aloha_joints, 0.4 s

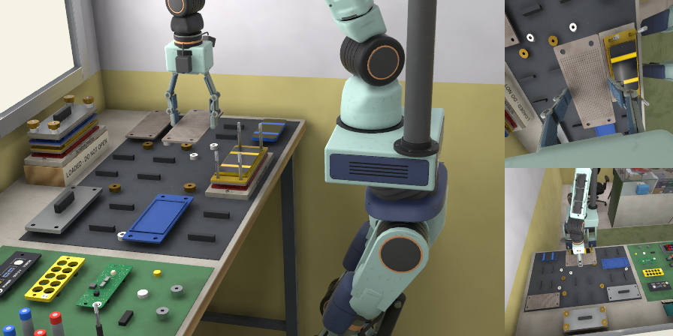R joints -34 21 -41 118 19 47 -109, 444 -5 138, 1 0 -100, -100 -2 -1, 83. Torso joints 393. Base. Camera -194 1584 776, 27 -87 -41, -96 -28 -5
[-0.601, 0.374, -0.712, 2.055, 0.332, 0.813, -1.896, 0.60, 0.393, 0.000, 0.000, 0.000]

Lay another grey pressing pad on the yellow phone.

[-0.747, 0.130, -0.798, 2.332, 0.134, 0.721, -1.737, 0.53, 0.393, 0.000, 0.000, 0.000]
